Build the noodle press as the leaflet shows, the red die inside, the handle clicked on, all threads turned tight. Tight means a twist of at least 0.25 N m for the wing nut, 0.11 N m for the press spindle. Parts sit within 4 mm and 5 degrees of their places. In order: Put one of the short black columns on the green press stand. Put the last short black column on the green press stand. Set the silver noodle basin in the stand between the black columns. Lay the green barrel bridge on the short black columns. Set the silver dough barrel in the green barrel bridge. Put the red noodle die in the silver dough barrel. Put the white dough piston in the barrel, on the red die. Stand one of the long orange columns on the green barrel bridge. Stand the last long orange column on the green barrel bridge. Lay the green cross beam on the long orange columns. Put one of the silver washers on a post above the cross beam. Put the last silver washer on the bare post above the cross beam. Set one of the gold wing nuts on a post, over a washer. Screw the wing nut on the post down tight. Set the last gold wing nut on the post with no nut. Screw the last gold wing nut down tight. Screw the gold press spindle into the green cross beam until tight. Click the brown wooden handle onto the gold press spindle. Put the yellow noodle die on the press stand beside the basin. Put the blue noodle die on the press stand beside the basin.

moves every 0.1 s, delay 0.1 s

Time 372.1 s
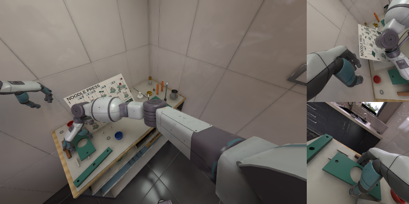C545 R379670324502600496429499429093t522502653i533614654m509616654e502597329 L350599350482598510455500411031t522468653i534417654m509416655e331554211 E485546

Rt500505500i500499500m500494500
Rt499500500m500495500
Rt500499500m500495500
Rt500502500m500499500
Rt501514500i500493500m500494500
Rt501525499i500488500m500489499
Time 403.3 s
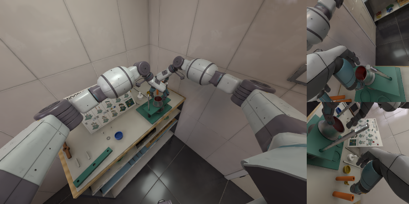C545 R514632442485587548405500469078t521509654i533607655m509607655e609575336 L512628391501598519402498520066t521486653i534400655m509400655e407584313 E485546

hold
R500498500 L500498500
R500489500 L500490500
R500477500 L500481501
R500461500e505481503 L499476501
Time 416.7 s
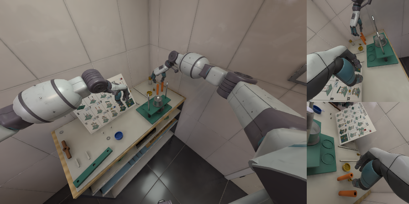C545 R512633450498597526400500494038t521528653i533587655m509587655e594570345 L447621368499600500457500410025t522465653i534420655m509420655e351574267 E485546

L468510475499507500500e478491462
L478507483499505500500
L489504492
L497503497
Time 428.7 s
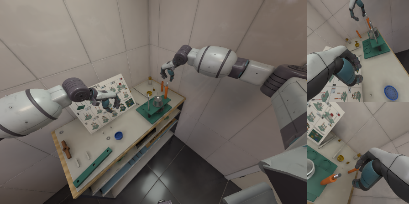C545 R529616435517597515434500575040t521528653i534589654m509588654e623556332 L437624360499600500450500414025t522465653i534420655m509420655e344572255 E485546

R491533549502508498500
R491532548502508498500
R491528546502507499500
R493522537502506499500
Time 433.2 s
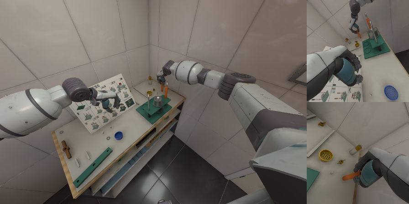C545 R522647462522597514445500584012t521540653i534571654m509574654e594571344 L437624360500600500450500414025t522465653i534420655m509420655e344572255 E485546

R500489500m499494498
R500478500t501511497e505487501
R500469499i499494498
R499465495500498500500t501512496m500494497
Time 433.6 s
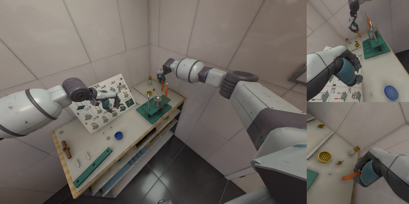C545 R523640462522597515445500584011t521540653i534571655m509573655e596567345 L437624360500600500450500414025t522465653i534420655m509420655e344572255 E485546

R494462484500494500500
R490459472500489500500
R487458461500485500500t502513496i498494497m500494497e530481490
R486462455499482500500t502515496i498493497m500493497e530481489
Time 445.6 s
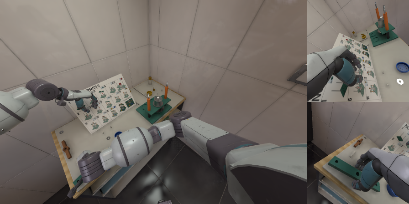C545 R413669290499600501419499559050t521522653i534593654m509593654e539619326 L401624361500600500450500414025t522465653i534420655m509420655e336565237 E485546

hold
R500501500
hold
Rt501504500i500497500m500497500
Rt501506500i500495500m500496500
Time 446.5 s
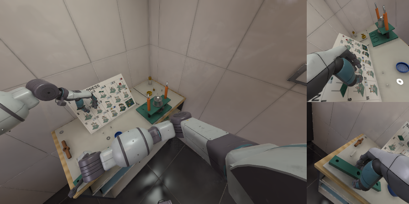C545 R413669290499600501419499559042t521525653i534587655m509587654e539619326 L401624361500600500450500414025t522465653i534420655m509420655e336565237 E485546

Ri500501500m500501500
hold
Rt501506500
Rt501506500
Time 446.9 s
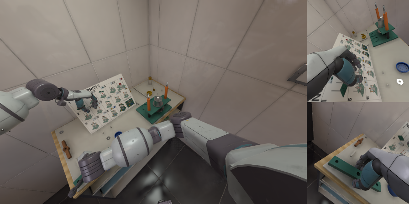C545 R413669290499600501419499559041t521526654i534588655m509588654e539619326 L401624361500600500450500414025t522465653i534420655m509420655e336565237 E485546

Rt501507500
Rt501508499
Rt500508499
Rt500507499
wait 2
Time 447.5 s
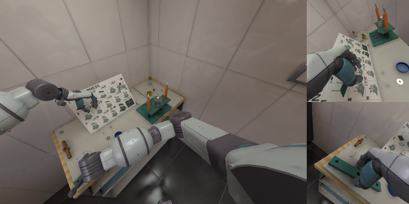C545 R413669290499600501419499559037t521531654i534588655m509588654e539619326 L401624361500600500450500414025t522465653i534420655m509420655e336565237 E485546

Rt500502500
Rt501507498i499497499m500497499
Rt502518495i499492498m500493498
Rt503527492i499487498m499488497
Rt503528491i499487497m499488496
hold
R499495501t503528491
R499485501i499487497
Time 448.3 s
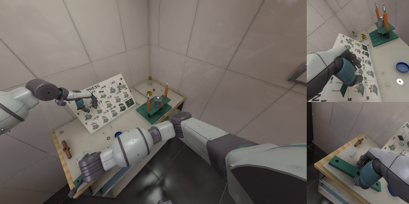C545 R413669290499600501419499559030t521534653i534585654m509585653e539619326 L401624361500600500450500414025t522465653i534420655m509420655e336565237 E485546

R500473502e496489509
R502464505e497484513
R508459512e503480516
R514457524500500499500e512477519
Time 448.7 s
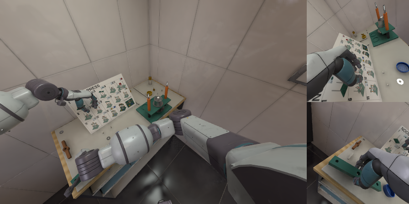C545 R414659291499600501419498559030t521535653i534585654m509585653e539614330 L401624361500600500450500414025t522465653i534420655m509420655e336565237 E485546

R520458533e520474521
R523461539500501498500e526472521
R524464540e529472520
R524465541500501498500e530471518
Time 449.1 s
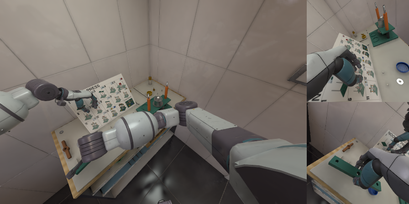C545 R422642304500600502420499560030t521535653i534585654m509585653e549603338 L401624361500600500450500414025t522465653i534420655m509420655e336565237 E485546

R525467540e531473516
R526466541500501498500e532472515
R527467541e533472513
R527466541e533472510
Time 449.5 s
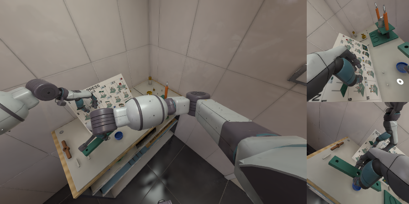C545 R433629321503600502420501560030t521535653i534585654m509585653e562592344 L401624361500600500450500414025t522465653i534420655m509420655e336565237 E485546

R527467540501501499500e533472508
R528468540e533473506
R530469539500501499500e534474504
R531469540500502499500e535475501
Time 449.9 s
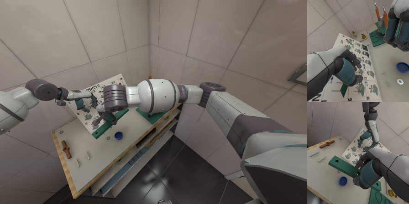C545 R444616337503600502421501561030t521535653i534585654m509585653e576581347 L401624361500600500450500414025t522465653i534420655m509420655e336565237 E485546

R533470539e535476499
R534471539501502499500e536477497
R537476537e538481494
R538476538500502500500e538482492
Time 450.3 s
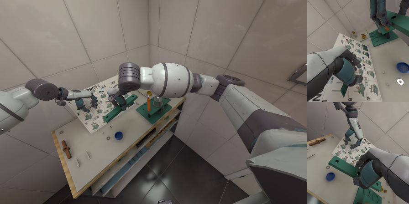C545 R458605353505600503422502563030t521535653i534585654m509585653e591572345 L401624361500600500450500414025t522465653i534420655m509420655e336565237 E485546

R540479537500503500500e539483489
R542483536500503501500e539486487
R544484536500503501500e540487484
R546489535499503501500e539490482
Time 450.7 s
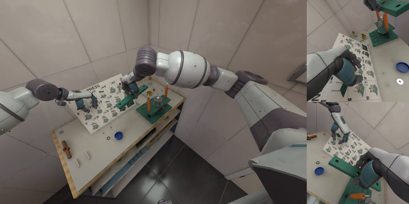C545 R474597368504600503424501565030t521535653i534585654m509585653e607566340 L401624361500600500450500414025t522465653i534420655m509420655e336565237 E485546

R547493534499503501500e538492480
R548497533500504501500e537493479
R548501532500504501500e535494478
R546502530500504501500e531495479
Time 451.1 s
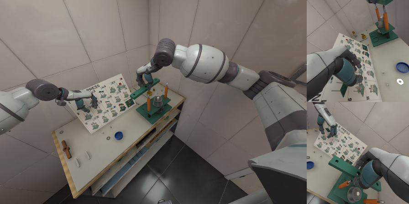C545 R494595381502600501428501569030t521535653i534585654m509585653e622563331 L401624361500600500450500414025t522465653i534420655m509420655e336565237 E485546

R539504526499503501500e525497482
R529505519499503501500t502527491i498486496e517498487
R517502512
R507499505
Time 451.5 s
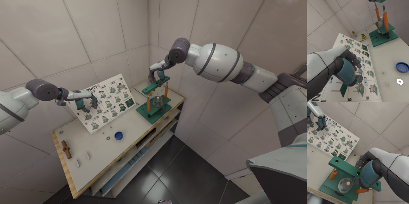C545 R508597391500600500431500572030t521535653i534585654m509585653e630562325 L401624361500600500450500414025t522465653i534420655m509420655e336565237 E485546

hold
hold
hold
hold
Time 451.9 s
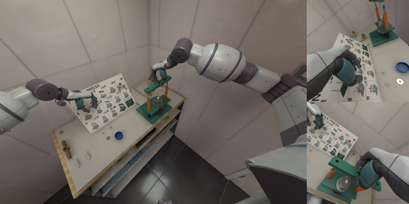C545 R509597392501600500431500572030t521535653i533585654m509586653e630562325 L401624361500600500450500414025t522465653i534420655m509420655e336565237 E485546

R500505500501500501500
R500510500
R500512500500501501500
R500508500
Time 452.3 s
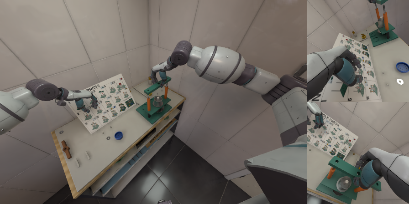C545 R509600392500600501431499572030t521535653i533585654m509586653e631564324 L401624361500600500450500414025t522465653i534420655m509420655e336565237 E485546

R500506500
R500506500
R500506500
R500505499
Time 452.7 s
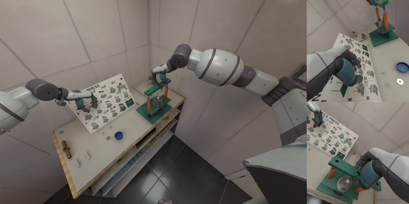C545 R509603392499600501431499573030t521535653i533585654m509586653e631565324 L401624361500600500450500414025t522465653i534420655m509420655e336565237 E485546

R500503499
hold
hold
hold
R500504500
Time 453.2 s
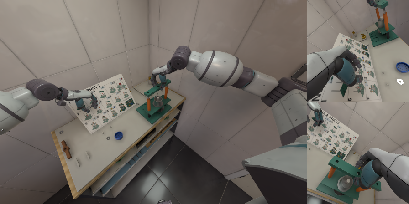C545 R509605392499600501431499573030t521535653i533585654m509586653e631566324 L401624361500600500450500414025t522465653i534420655m509420655e336565237 E485546

R500509500
R500512499
R500509499
R500508500
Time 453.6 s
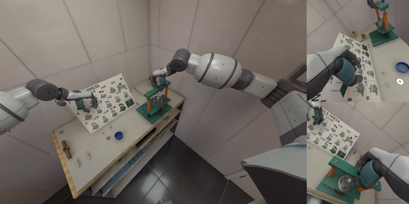C545 R509609392499600500431499573030t521535653i533585654m509586653e631567323 L401624361500600500450500414025t522465653i534420655m509420655e336565237 E485546

R500506500
R500504499
hold
hold
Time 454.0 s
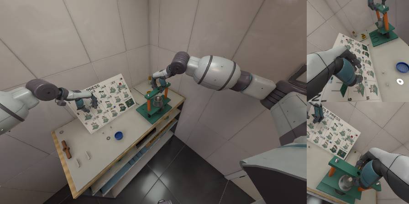C545 R509611392499600501431499573030t521535653i533585654m509586653e631568323 L401624361500600500450500414025t522465653i534420655m509420655e336565237 E485546

R500498500
hold
R500501500
R500504500
R500506500
R500505500
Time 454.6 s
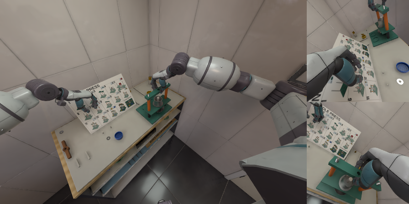C545 R509613392499600500431499573030t521535653i533585654m509586653e631569322 L401624361500600500450500414025t522465653i534420655m509420655e336565237 E485546

R500503499
hold
Rt503526492m500488496
R500499500500499500500
hold
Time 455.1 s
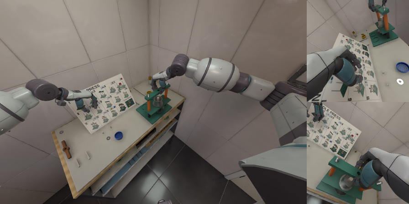C545 R509614392499600501431499573030t521535653i533585654m509585653e631569322 L401624361500600500450500414025t522465653i534420655m509420655e336565237 E485546

hold
hold
Lt499505501i499493501m500504497
Lt499520503i497477503m499519482
Lt500534502i496462501m499525462
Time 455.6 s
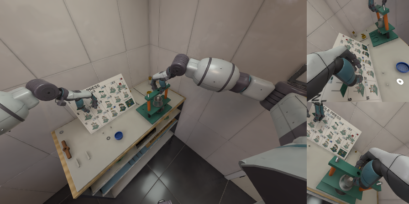C545 R509614392499600501431499572030t521535653i533585654m509585653e631569322 L401624361500600500450500414028t521467654i533415656m509422652e336565237 E485546

Lt501538498i493463497m499517452
Lt501530496i493474495m501507460
Li492488496m501500479
Lt500508498m501501491
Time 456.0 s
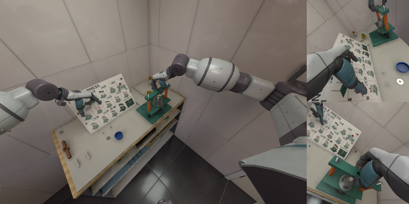C545 R509614392499600501431499572030t521535653i533585654m509585653e631569322 L401624361500600500450500414080t522510653i525373654m508445598e336565237 E485546

hold
hold
hold
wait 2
R500501500t502519495i499490497m500492497 L503507495t500498501i500508502
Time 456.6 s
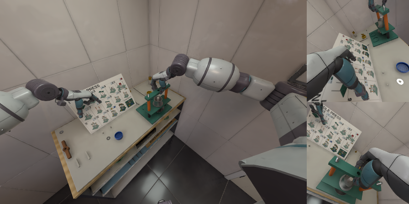C545 R509614392499600501431499572030t521535653i533585654m509585653e631569322 L401624361500600500450500414085t522514652i521371653m509446593e336565237 E485546

Rt501505499i500497499m500498499 L506515489500499500500t500495501i500511502
Rt500499500i500501500m500501500 L510527481t500492501i500513501
R500500499 L512533476500498500500t500490501i500511500
Ri500501500m500501500 L515538473t500489501i500510500
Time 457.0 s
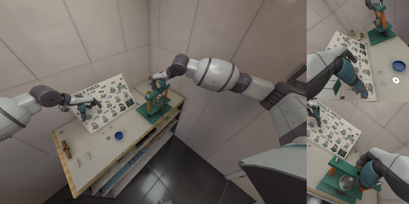C545 R509614392499600501431499572034t521533653i534586654m509587653e631569322 L404633355500600500451500413070t522507653i521386655m509446593e336567233 E485546

R500497500t500499500i500501500 L515539472500498500500i500510499
R500490500t500497500i500503500m500503500 L515541472i501511494
R500482500t500491500i500507500m500507500 L515540472500498500500t499498498i501510488e500509486
R500476501i500506500e500488503 L515538473t499495499i502509484e501509488
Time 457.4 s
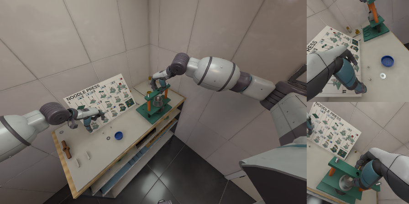C545 R509610392499600501431499572041t521529653i534590654m510590654e631568323 L410650343500600500453500411054t522498654i522401648m509446593e336572227 E485546

R499475504500501500500i500503500m500503501 L514535475500499500500t500491500i503508487e501509489
R496479514500502500500i500499500m500499501 L511527481500499500500t500491498i502509493
R492487525499503500500 L507519487t501490492i501504497
R488493538500504500500 L503509495t502489484i500503499
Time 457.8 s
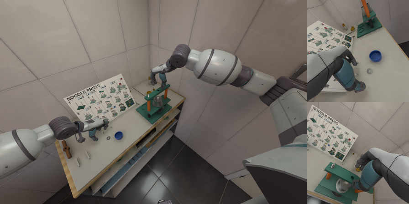C545 R508602397499600500432499574049t521523653i534592654m510593655e627565327 L415661336500600500455500411037t522486651i525412635m509446593e336575224 E485546

R486498547500505500500 Lt502489482
R484504550500505499500e467502523 L500501500t501490487
R484508550500505499500e466502522 Lt499501502i500502500
R485511549501505500500e466504520 Lt500500504i501504499m500500497
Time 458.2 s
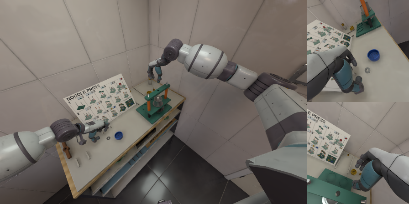C545 R502603416500600499437501578049t521523653i534592654m510592655e615566336 L415662334500600500455500411025t524475635i525413635m509446593e336576223 E485546

R486515548501506500500e466506518 Lt501501498i500500501m500500499
R487517545502506500500 Lt501497495i500499501
R488517541502505499500 Lt500497496m500500501
R491514531 Lt500497499i500499500
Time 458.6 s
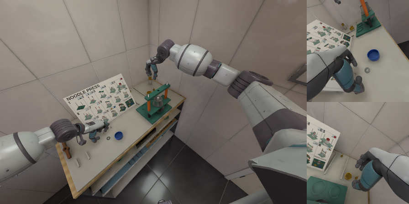C545 R497609434500600499443501582049t521523653i534592654m510592655e601568342 L415662334500600500455500411024t524474634i525413636m509446592e336575223 E485546

R493511521501502500500 Lt500497499
R497506511
R499502504501501500500
Lt500499500
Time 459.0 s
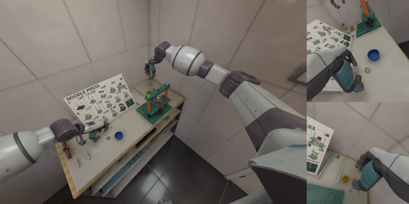C545 R495612440500600499445500584049t521523653i534592654m510592655e596569344 L415662334500600500455500411022t524471633i525413636m509446592e336575223 E485546

hold
L501501500
L506506499
L512511498
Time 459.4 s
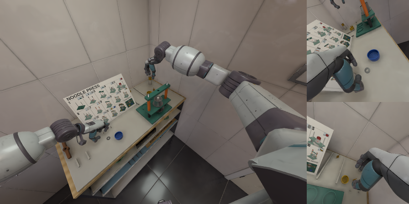C545 R495612440500600500445500584049t521523653i534592654m510592655e596569344 L416663334500600500455500411021t524471633i525413636m509446592e337576224 E485546

L515517497
L514518498
L509518498
L505516499
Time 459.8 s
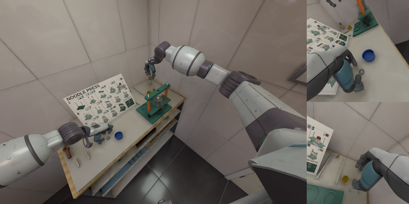C545 R495612440500600500445500584049t521523653i534592654m510592655e596570344 L421670333500600500455500411021t524471633i525413636m509446592e339581226 E485546

L502515499
L501513499
L500508500
hold
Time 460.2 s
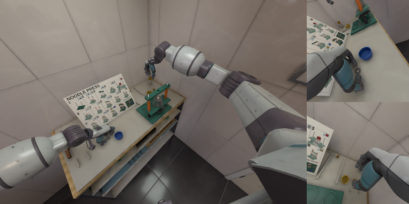C545 R495612440500600500445500584049t521523653i534592654m510592655e596569344 L422674334500600500455500411021t524471633i526414634m509446592e340584226 E485546

hold
hold
Lt500499500i500501501
Lt500495500i500504501
hold
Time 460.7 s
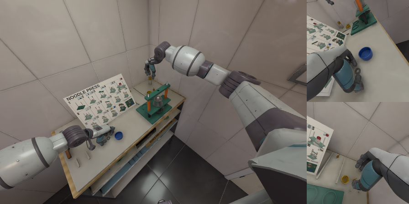C545 R495612440500600500445500584049t521523653i534592654m510592655e596570344 L422674334500600500455500411020t524470633i526414634m509446592e339584226 E485546

Li500504501
Lt500498500i501504501
Li501504501
Lt500498500i501504500
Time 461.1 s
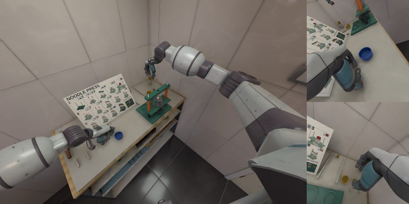C545 R495612440500600500445500584049t521523653i534592654m510592655e596570344 L422674334500600500455500411013t524465633i526417635m509446592e339584226 E485546

Lt500498500i500505500
L499503498500500500500t500497500
Li500504501
Lt500497500i501504501
